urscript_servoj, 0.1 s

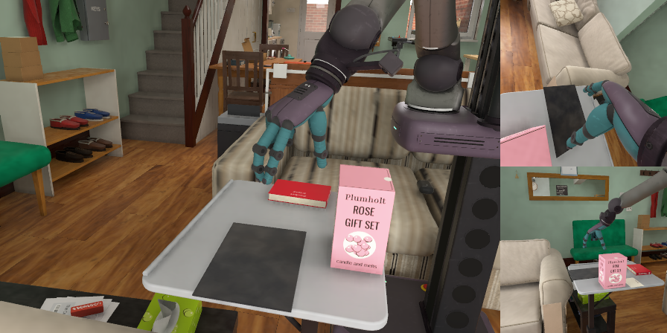R joints -65 40 -1 78 -25 29 36, 362 568 486, 2 -4 -100, 69 72 -2, 96, tips 15 -12 123, 24 106 124, 6 106 125, -10 40 66, -22 39 59. Torso joints 644. Camera 300 1162 698, 21 -92 -34, -97 -23 2
servoj([-1.1309, 0.7059, -0.0105, 1.3700, -0.4383, 0.5058, 0.6278])
rq_move(0)
set_thumb([0.015, -0.012, 0.123])
set_index([0.024, 0.106, 0.124])
set_middle([0.006, 0.106, 0.125])
set_ring([-0.010, 0.040, 0.066])
set_little([-0.022, 0.039, 0.059])
set_torso([0.644])

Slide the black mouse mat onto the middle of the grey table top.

servoj([-0.9535, 0.8003, 0.1713, 1.3009, -0.4109, 0.4424, 0.3376])
set_middle([0.006, 0.107, 0.125])
set_little([-0.021, 0.039, 0.059])
